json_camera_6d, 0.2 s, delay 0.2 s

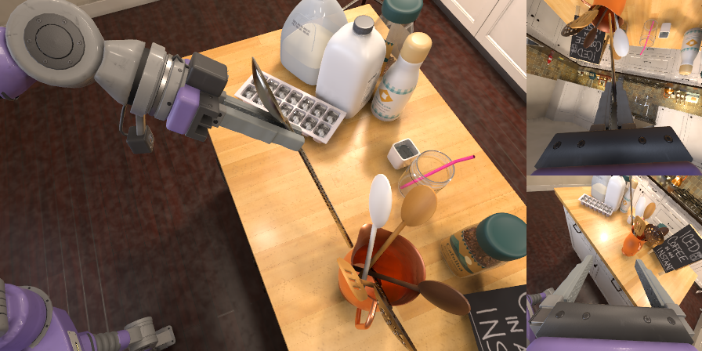R -89 297 311, 40 -40 83, 92 19 -35, 80. L 32 -46 392, 87 28 40, -10 -69 71, 7. Camera 791, -2 -44 -90
{"right": {"position": [-0.089, 0.297, 0.311], "rotation": [0.022, -0.897, -0.442, 0.917, 0.194, -0.348], "gripper": 0.080}, "left": {"position": [0.032, -0.046, 0.392], "rotation": [-0.477, 0.663, 0.577, -0.102, -0.694, 0.713], "gripper": 0.007}}

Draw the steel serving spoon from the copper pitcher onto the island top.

{"right": {"position": [-0.090, 0.297, 0.311], "rotation": [0.022, -0.897, -0.442, 0.917, 0.194, -0.348], "gripper": 0.080}, "left": {"position": [-0.012, -0.070, 0.427], "rotation": [-0.470, 0.773, 0.426, -0.177, -0.556, 0.812], "gripper": 0.000}}
